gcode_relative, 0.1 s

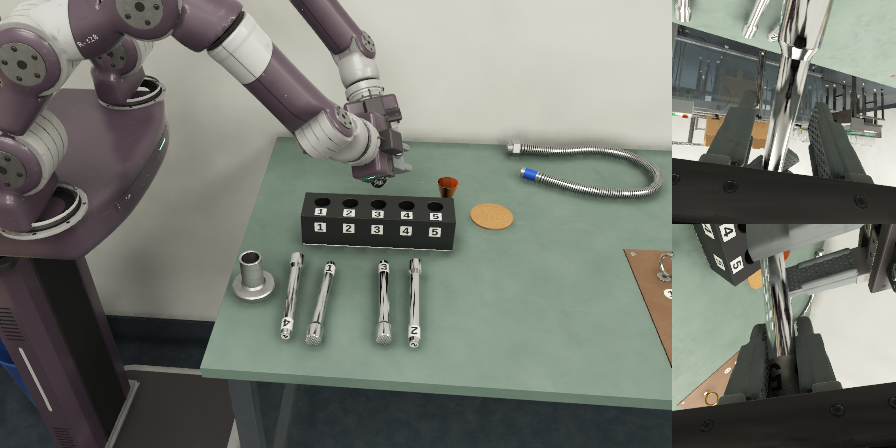R 586 3 261, 48 65 -59, -16 72 67, 23. L 562 45 216, 30 -69 -65, 94 33 8, 45. Base. Camera 577 -874 812, -9 78 -62, 99 10 -2

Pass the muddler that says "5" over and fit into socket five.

T1 G91 G1 X0.0 Y0.0 Z0.0 A0.0 B0.0 C0.0 S0.1
T2 G91 G1 X0.0 Y0.0 Z0.0 A0.0 B0.0 C0.0 S49.3
